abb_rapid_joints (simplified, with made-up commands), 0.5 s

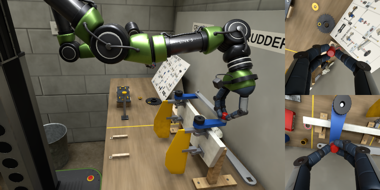R joints 5 41 59 -34 -88 -114, 709 -336 258, -5 5 -100, -26 96 6, 7, tips 0 -11 143, 12 11 146, -12 14 146. L joints -4 1 114 -25 -64 -142, 584 233 261, 32 0 -95, 82 51 27, 8, tips 0 12 145, 12 -15 146, -12 -11 146. Torso joints 777. Base. Camera 376 -754 539, 14 89 -43, 99 -14 3
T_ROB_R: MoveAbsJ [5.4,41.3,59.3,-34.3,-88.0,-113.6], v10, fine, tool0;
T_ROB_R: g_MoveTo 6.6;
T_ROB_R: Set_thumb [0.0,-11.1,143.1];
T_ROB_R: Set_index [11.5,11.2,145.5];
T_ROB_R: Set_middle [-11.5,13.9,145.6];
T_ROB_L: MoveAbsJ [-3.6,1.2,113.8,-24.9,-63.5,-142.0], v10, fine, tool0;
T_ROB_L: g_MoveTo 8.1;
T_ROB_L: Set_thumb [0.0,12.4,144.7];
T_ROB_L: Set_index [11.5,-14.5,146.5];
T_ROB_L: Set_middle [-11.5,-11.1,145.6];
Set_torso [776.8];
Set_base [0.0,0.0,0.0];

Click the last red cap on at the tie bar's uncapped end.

T_ROB_R: MoveAbsJ [5.4,41.5,59.6,-34.5,-88.4,-113.9], v10, fine, tool0;
T_ROB_R: g_MoveTo 9.7;
T_ROB_R: Set_thumb [0.0,-13.7,143.4];
T_ROB_R: Set_index [11.5,13.6,145.8];
T_ROB_R: Set_middle [-11.5,16.1,145.8];
T_ROB_L: MoveAbsJ [-3.6,1.1,113.7,-24.9,-63.4,-142.0], v10, fine, tool0;
T_ROB_L: g_MoveTo 0.0;
T_ROB_L: Set_thumb [0.0,-5.7,136.3];
T_ROB_L: Set_index [11.5,4.4,138.5];
T_ROB_L: Set_middle [-11.5,2.0,139.9];
Set_base [-0.1,0.0,0.0];
